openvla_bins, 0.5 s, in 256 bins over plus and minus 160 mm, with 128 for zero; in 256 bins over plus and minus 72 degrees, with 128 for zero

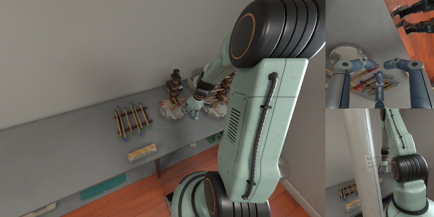R 161 40 737, -16 67 73, -65 48 -59, 20, tips 0 -18 133, 16 9 132, -16 9 133. Base. Head -22 50. Camera 766, 0 -64 -77

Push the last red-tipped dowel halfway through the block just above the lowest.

119 115 148 128 128 128 36 128 128 128 128 128 128 128 128 128 128 128 128 128 128
